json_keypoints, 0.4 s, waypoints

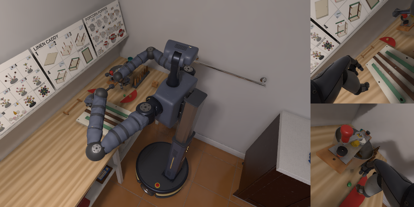R 527 -55 964, 0 0 -100, 34 -94 0, 31, tips 15 24 124, 23 70 125, 6 70 126, -10 40 66, -21 39 59. L 411 314 1124, 0 -1 -100, -100 -3 0, 25, tips 15 -19 124, 15 -74 125, 6 -44 74, -10 -40 66, -21 -39 60. Base. Camera -334 761 2090, 36 -56 -75, -79 -60 7
{"right": {"points": [527.4, -54.3, 1083.6, 518.4, -30.9, 963.5, 535.9, -78.5, 963.6], "thumb": [14.9, 23.9, 123.9], "index": [23.4, 69.7, 125.3], "middle": [5.9, 69.7, 125.8], "ring": [-10.0, 40.2, 65.8], "little": [-21.3, 39.3, 59.4]}, "left": {"points": [410.4, 315.2, 1243.8, 388.2, 313.6, 1123.8, 432.9, 314.9, 1123.8], "thumb": [15.0, -19.1, 124.0], "index": [15.4, -73.9, 125.4], "middle": [6.1, -43.7, 74.0], "ring": [-9.8, -39.9, 65.9], "little": [-21.4, -38.8, 59.9]}, "base": [0.0, 0.0, 0.000]}

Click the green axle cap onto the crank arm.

{"right": {"points": [525.3, -53.1, 995.6, 517.2, -28.9, 875.6, 533.9, -77.2, 875.6], "thumb": [15.0, 24.8, 123.9], "index": [23.4, 68.7, 125.3], "middle": [5.9, 68.8, 125.3], "ring": [-10.0, 40.2, 65.6], "little": [-21.1, 39.5, 58.6]}, "left": {"points": [410.1, 315.3, 1243.9, 388.0, 313.8, 1123.9, 432.6, 315.0, 1123.9], "thumb": [15.1, -19.2, 124.0], "index": [15.4, -73.5, 125.3], "middle": [6.1, -43.8, 74.2], "ring": [-9.8, -39.8, 65.8], "little": [-21.4, -38.8, 59.8]}}
